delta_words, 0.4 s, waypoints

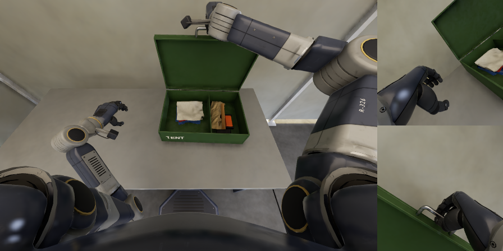R 84 223 627, 2 78 63, 2 -63 78, 5, tips 15 38 124, 21 58 125, 4 59 125, -12 59 122, -28 55 110. L -307 472 356, 6 90 43, -13 44 -89, 50, tips 14 -14 124, 21 -79 125, 4 -80 125, -13 -80 122, -28 -81 109. Base. Head 0 57. Camera 718, 0 84 54, 100 0 0

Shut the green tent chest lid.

R down 10 near 50 tipnear 1 close 5t503525488i499485494m500493497r500495498l500501500 L near 1 tipaway 0 open 1t500499500i500501500m500501500r500500500l500500500 B500500500 E501500
